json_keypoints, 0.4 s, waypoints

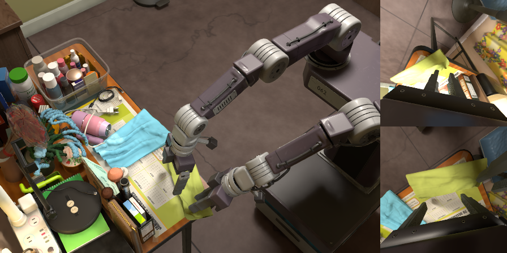R 647 -243 772, 21 -9 -97, 39 92 0, 100. L 654 -123 784, 43 -41 -80, 88 39 27, 30. Camera 1012 257 1905, -38 -43 -82, -76 65 0
{"right": {"points": [622.2, -232.5, 888.5, 623.5, -298.7, 771.7, 670.1, -188.1, 771.3]}, "left": {"points": [602.5, -73.3, 880.7, 676.0, -113.1, 791.0, 631.5, -132.6, 777.3]}}

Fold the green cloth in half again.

{"right": {"points": [605.8, -259.1, 890.6, 608.9, -300.4, 771.1, 640.6, -227.2, 773.2]}, "left": {"points": [583.2, -31.8, 917.1, 643.7, -53.6, 812.7, 599.7, -76.6, 804.1]}}
